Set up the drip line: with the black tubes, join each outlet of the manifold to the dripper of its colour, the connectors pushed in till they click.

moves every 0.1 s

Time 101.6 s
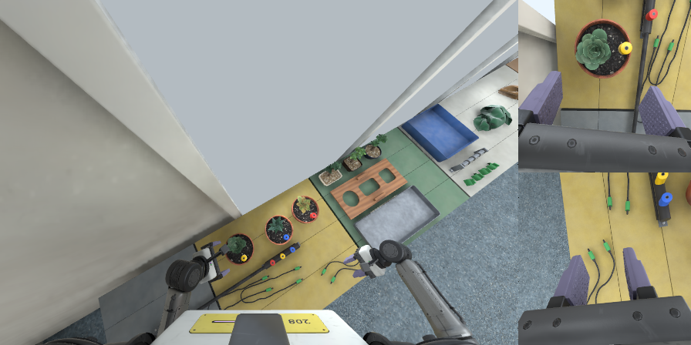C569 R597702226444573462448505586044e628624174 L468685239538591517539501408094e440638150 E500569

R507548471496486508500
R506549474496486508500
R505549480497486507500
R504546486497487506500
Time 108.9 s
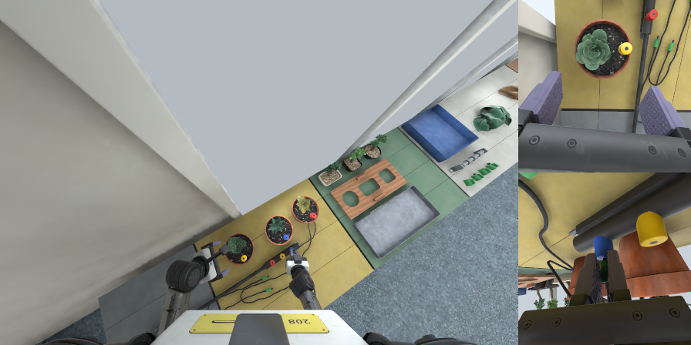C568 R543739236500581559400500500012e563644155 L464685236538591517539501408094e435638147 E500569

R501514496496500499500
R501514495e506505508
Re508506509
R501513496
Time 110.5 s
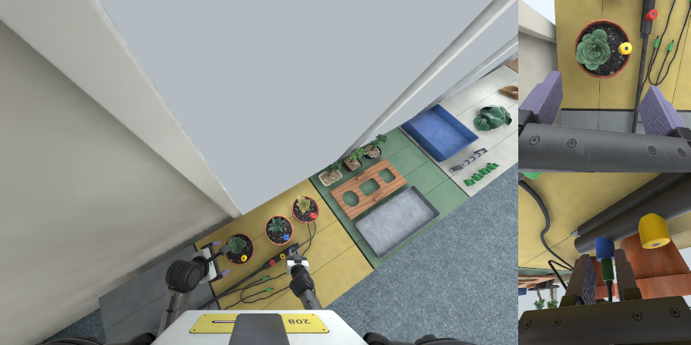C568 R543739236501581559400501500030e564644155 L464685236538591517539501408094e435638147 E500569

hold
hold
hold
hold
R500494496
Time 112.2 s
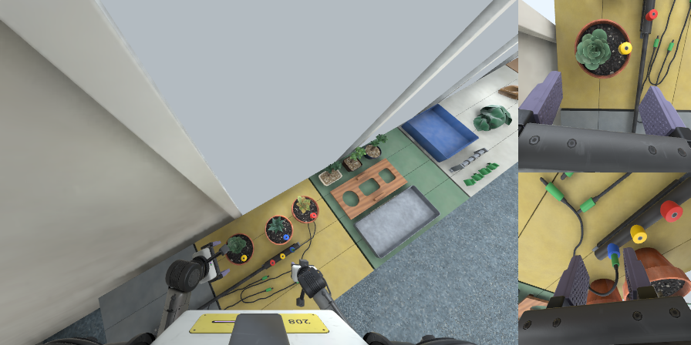C569 R550722225497600509400497506044e590640159 L468685239538591517539501408094e440638150 E500569

R508492488480502502500
R509493486480502502500
R509494487480501502500
R509496486480501501500
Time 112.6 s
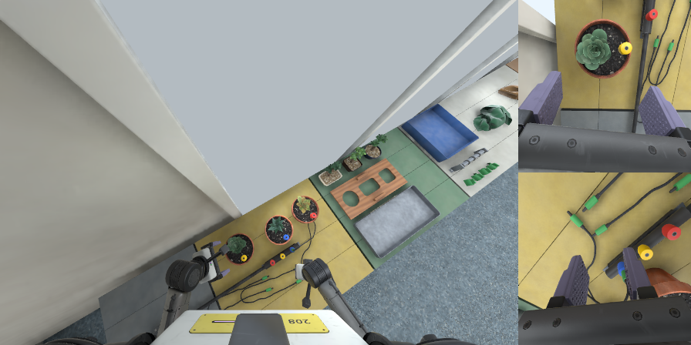C569 R553718219494598481401496510044e593641163 L468685239538591517539501408094e440638150 E500569

R510498487480502501500
R511499487480502502500
R511501487480502502500
R511503489480502502500
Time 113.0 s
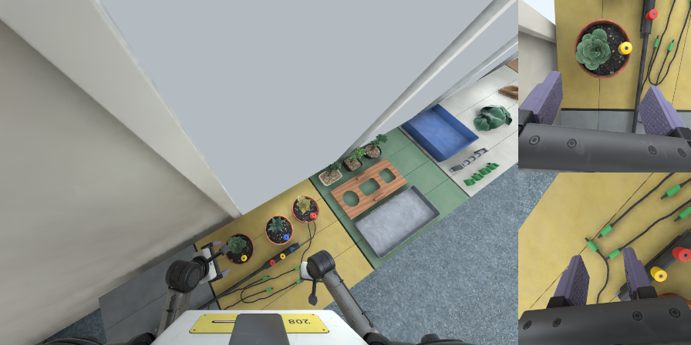C569 R558718214491589454401497513044e594644168 L468685239538591517539501408094e440638150 E500569

R509505490480502502500
R507507492480501502500
R505507493480501501500
R503506495480502501500e497511524
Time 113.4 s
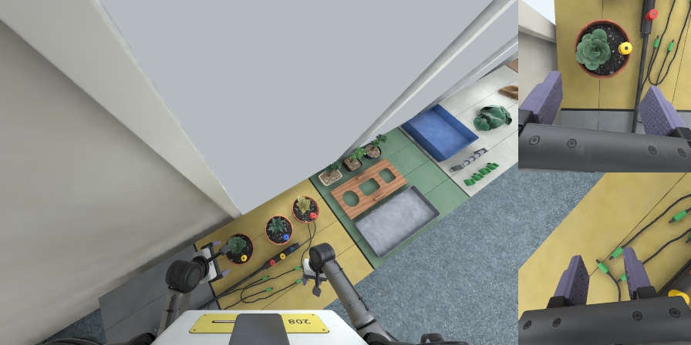C569 R561721210488572431401499516044e593648175 L468685239538591517539501408094e440638150 E500569

R501504496482502502500e504509526
R501502498489501501500e505505518
hold
R500500499499500500500
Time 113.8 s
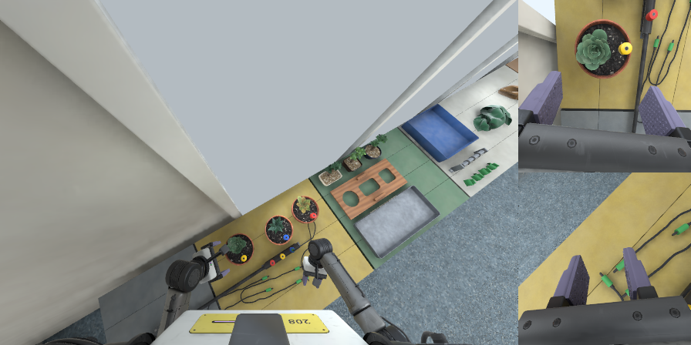C568 R556722206486559420402500518044e589650179 L464685236538591517539501408094e435638147 E500569

hold
hold
R501504501504496500473e509498505
R502508502507492501500e516497509
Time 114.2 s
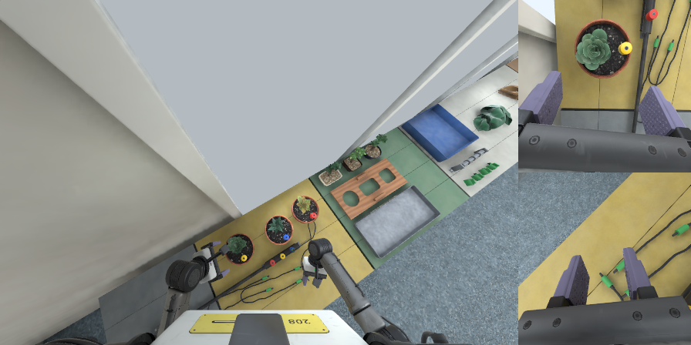C569 R561722209487560421401500516044e595650183 L468685239538591517539501408094e440638150 E500569

R504510503510488501500e515496508
R504512503512486502500
R503513502513485502500
R504513502513485502500
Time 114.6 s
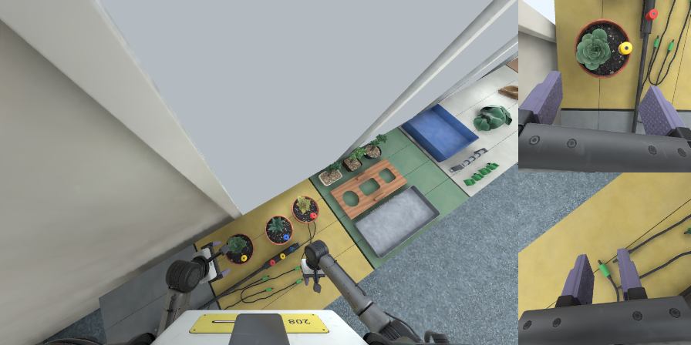C569 R563727210500572430400496497027e600649185 L468685239538591517539501408094e440638150 E500569

R504512503513485502500
R504513502512485502500
R503513502512485502500
R502513502513485502500
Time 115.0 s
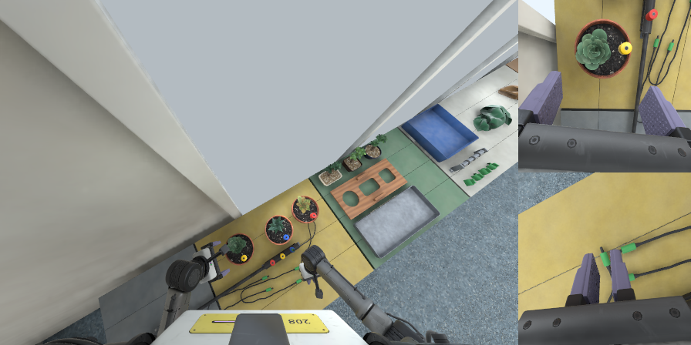C569 R564732211511583445403496475017e602648185 L468685239538591517539501408094e440638150 E500569

R502512502513485501500
R502514501512486501500
R502521499508491501500
R502529497
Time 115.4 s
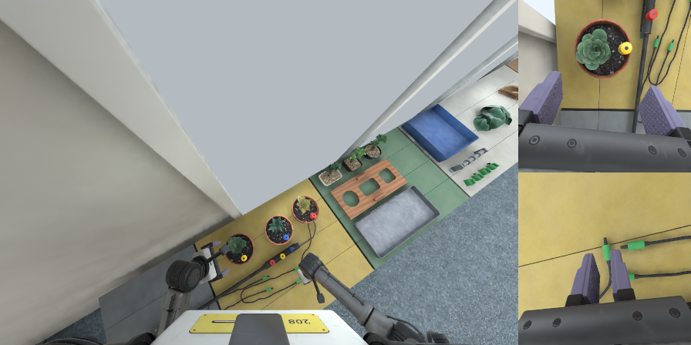C569 R565739212519590462410500457017e603647185 L468685239538591517539501408094e440638150 E500569

R502533496
R501532496
R501523497
R500512499499501500500
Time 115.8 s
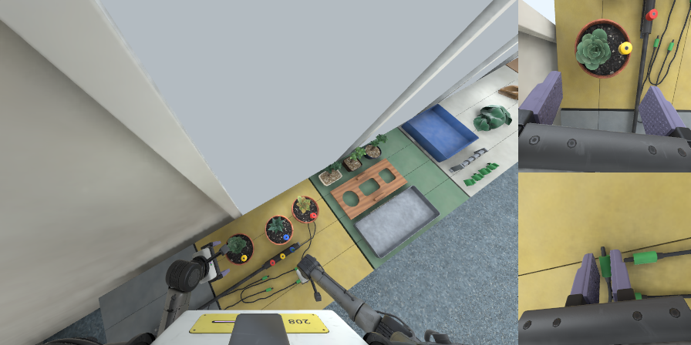C569 R566751210518591462410500457017e597651188 L468685239538591517539501408094e440638150 E500569

R500504500496506498500
R499500499492512497500
R498499498489515496500
R498498498489515497500
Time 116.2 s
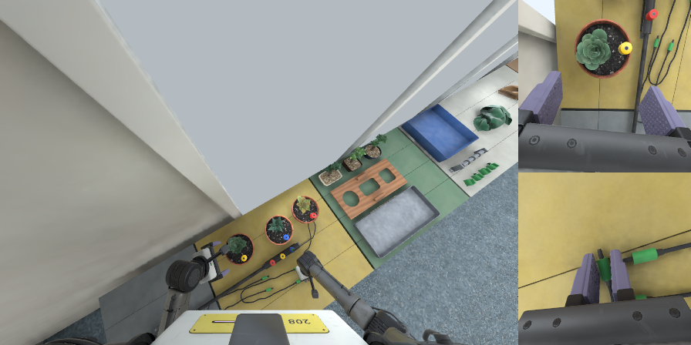C569 R565752209516586451405500469017e594652190 L468685239538591517539501408094e440638150 E500569

R498498498489515497500
R498498498488515498500
R498499498488515498500
R498499499488515499500
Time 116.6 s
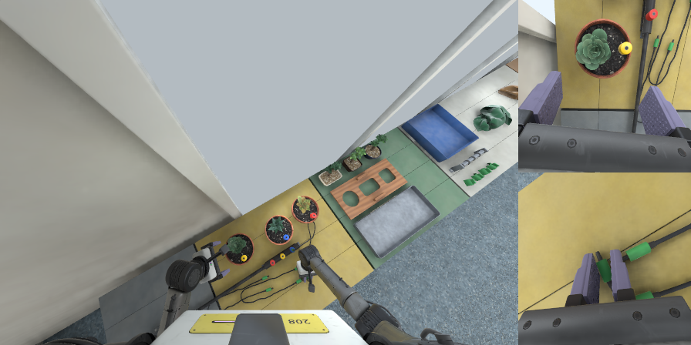C569 R565752209506576435400500491017e590654194 L468685239538591517539501408094e440638150 E500569

R499499499488514500497
R499499500488512500500
R500499501489507500500
R500499501490503500509
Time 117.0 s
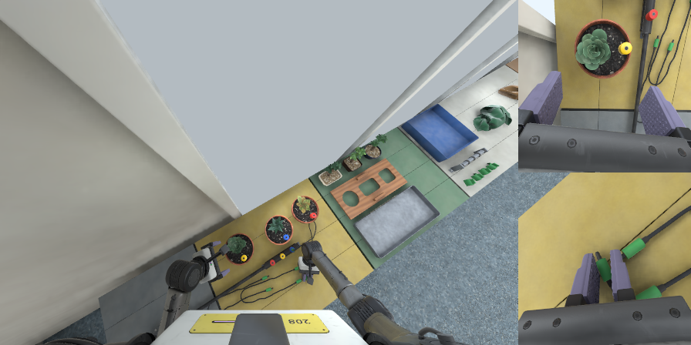C569 R564751209494564423400500507017e586656199 L468685239538591517539501408094e440638150 E500569

R500499501493501500500
hold
hold
hold
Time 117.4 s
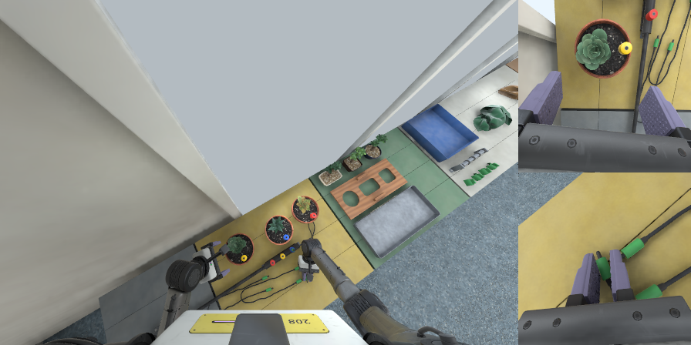C569 R564751209494559419400500508016e585657202 L468685239538591517539501408094e440638150 E500569

hold
hold
hold
R500500497
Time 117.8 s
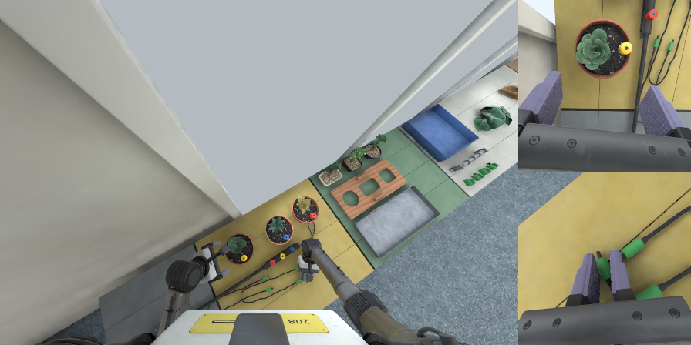C569 R564751209494559420400500508016e585657202 L468685239538591517539501408094e440638150 E500569

R500500495
R500500495
hold
hold
R500500500500500500507
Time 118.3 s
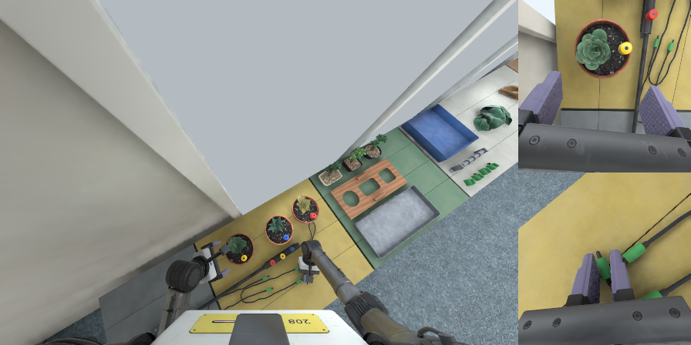C569 R564751207494559420400500508016e585657201 L468685239538591517539501408094e440638150 E500569

hold
hold
hold
hold
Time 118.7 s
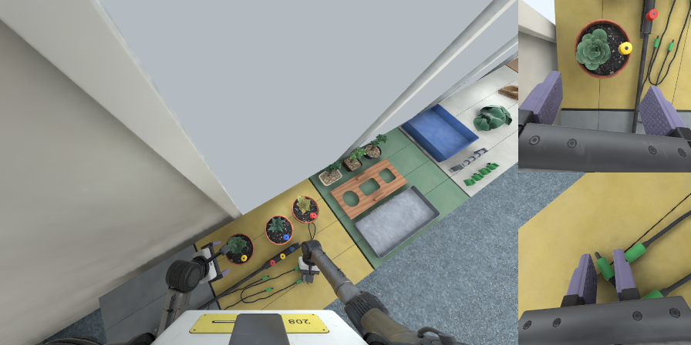C569 R564751207494559420400500508023e585657201 L468685239538591517539501408094e440638150 E500569

R500500499
R500500496
R500500496
R500500497
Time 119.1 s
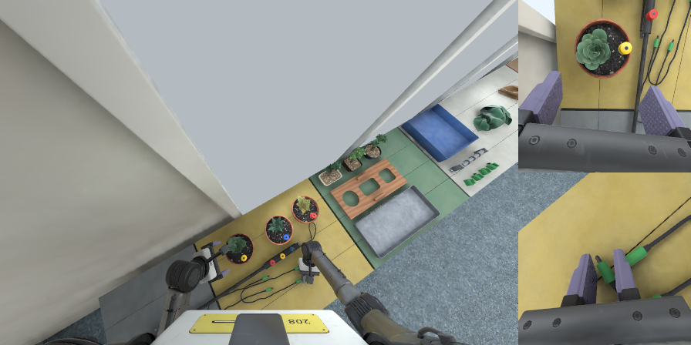C569 R564751206494559419400500508023e585657200 L468685239538591517539501408094e440638150 E500569

hold
hold
hold
hold
R500500500500500500477
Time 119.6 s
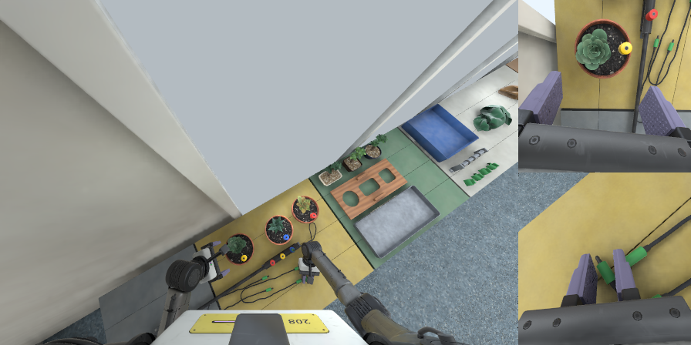C569 R564751206494559420400500508023e585657200 L468685239538591517539501408094e440638150 E500569

hold
hold
hold
hold
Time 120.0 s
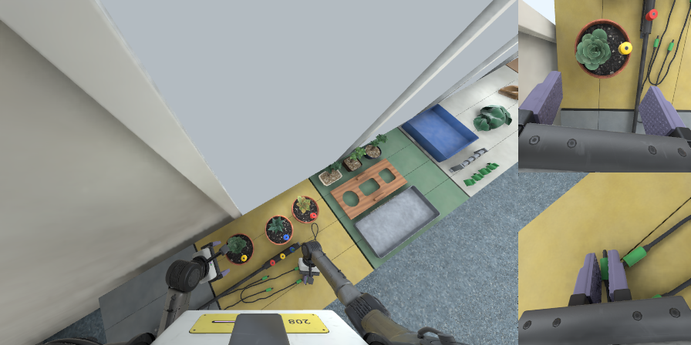C569 R564751206494559420400500508012e585657200 L468685239538591517539501408094e440638150 E500569

hold
hold
R500491501504499501500
R499480502509498501500
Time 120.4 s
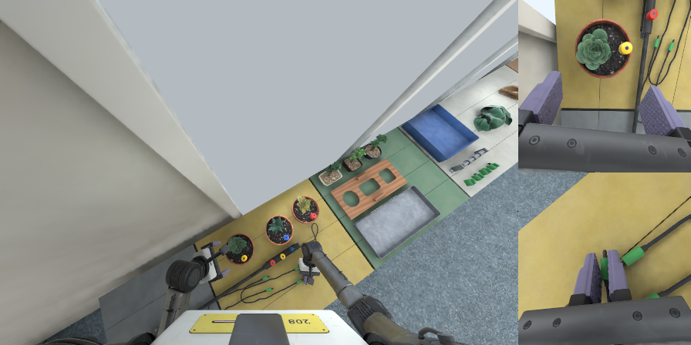C569 R564749207494562422400499507012e586656198 L468685239538591517539501408094e440638150 E500569

R500468502515497501500
R499460504518497502500
R498455506520497502500
R497455508520497502500
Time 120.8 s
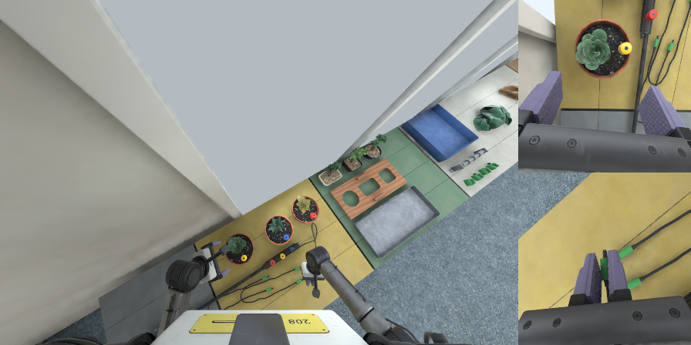C569 R563732209496580440400496502012e599648182 L468685239538591517539501408094e440638150 E500569

R495456511520497502500
R494456513520497502500
R493457515520497502500
R492457517520496502500
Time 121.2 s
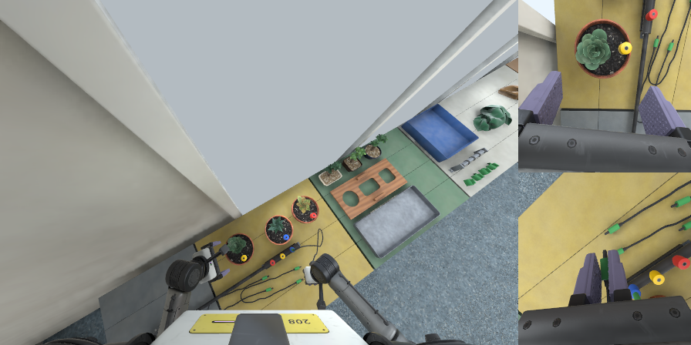C569 R561714214496594465400494496012e608639172 L468685239538591517539501408094e440638150 E500569

R489459520520496502500
R487460523521497502500
R485463526521497502500
R483465530520497502500
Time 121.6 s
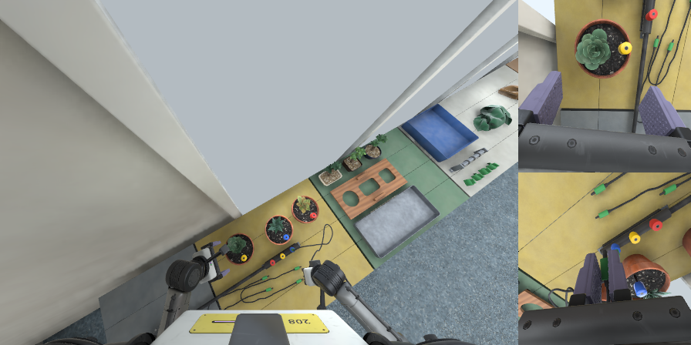C569 R555698224494600493401493489012e612634168 L468685239538591517539501408094e440638150 E500569

R480470534520496502500
R478476538521496502500
R476485540521497502500
R475494542520497502500
